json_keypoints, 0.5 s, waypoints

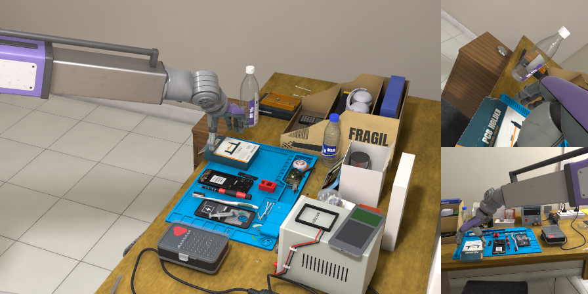R 462 -633 55, 2 -1 -100, 95 -32 2, 93, tips 15 -8 121, 21 99 120, 4 102 123, -12 101 119, -28 100 99. Camera -850 -868 881, 83 15 -54, 18 -98 0
{"arm": {"points": [460.1, -631.4, 175.4, 408.5, -615.0, 54.3, 515.8, -650.7, 56.6], "thumb": [15.3, -8.3, 121.5], "index": [21.1, 99.3, 120.2], "middle": [4.1, 102.5, 122.8], "ring": [-12.2, 101.2, 119.4], "little": [-28.2, 100.1, 99.1]}}

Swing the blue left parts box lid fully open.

{"arm": {"points": [443.2, -590.5, 186.6, 431.4, -585.0, 60.3, 497.7, -631.3, 79.4], "thumb": [15.4, 11.0, 121.7], "index": [21.0, 91.3, 122.4], "middle": [4.1, 81.1, 122.8], "ring": [-12.2, 80.6, 119.4], "little": [-28.2, 86.9, 104.9]}}
